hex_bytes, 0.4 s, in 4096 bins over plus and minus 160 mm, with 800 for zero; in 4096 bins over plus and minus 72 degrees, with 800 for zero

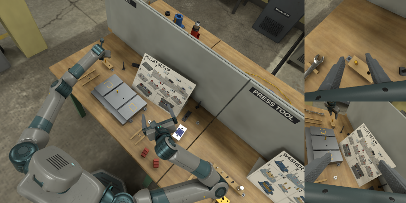R 109 853 433, -8 50 86, 90 -35 28, 128. L -259 1145 1052, 0 82 58, 100 0 1, 56. Base. Camera 1239, 9 86 50, 99 -10 0

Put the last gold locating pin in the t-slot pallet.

8008008008008008000008037FA8088077FE7F6909800800800
